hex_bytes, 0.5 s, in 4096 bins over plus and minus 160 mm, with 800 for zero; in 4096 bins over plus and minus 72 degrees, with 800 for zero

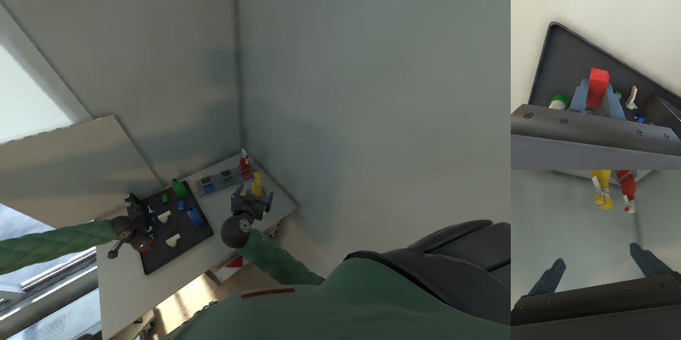R 6 552 374, 28 35 89, -95 0 30, 110. L -508 840 264, 0 100 0, -78 0 63, 25. Base. Camera 901, 0 75 66, 100 0 0

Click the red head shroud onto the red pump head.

7FF7FC8048008008000003C27EB3F57F9804A15D3A800800800
